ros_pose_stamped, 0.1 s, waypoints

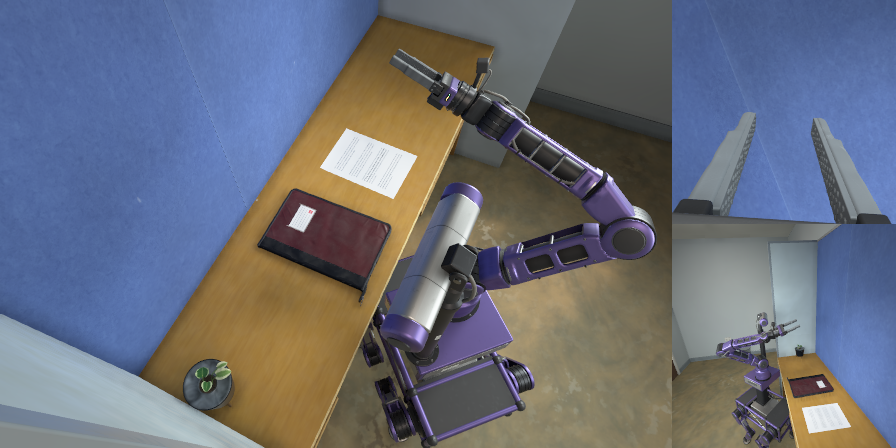R 380 53 1436, 69 65 33, 72 -53 -45, 50. Camera -310 402 2100, 47 -13 -87, -33 -94 -4
pose: {position: {x: 0.3798, y: 0.0526, z: 1.4356}, orientation: {x: -0.573, y: -0.074, z: -0.662, w: 0.477}}
gripper: {position: 0.0500}

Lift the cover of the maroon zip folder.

pose: {position: {x: 0.3927, y: 0.0281, z: 1.4131}, orientation: {x: -0.575, y: -0.064, z: -0.660, w: 0.479}}
